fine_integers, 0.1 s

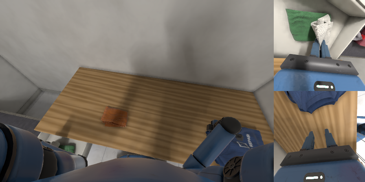R 320 -446 994, 13 -15 -98, -94 28 -17, 38. L 179 638 810, -1 26 -96, -4 96 26, 9. Base. Head 3 54. Camera 103 4 1712, 58 3 -81, 5 -100 0
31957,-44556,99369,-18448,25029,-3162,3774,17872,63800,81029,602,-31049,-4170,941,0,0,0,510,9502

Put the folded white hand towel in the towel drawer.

31948,-44570,99364,-18447,25028,-3160,3774,17898,62271,79472,600,-30973,-4649,537,0,8,1,495,9500
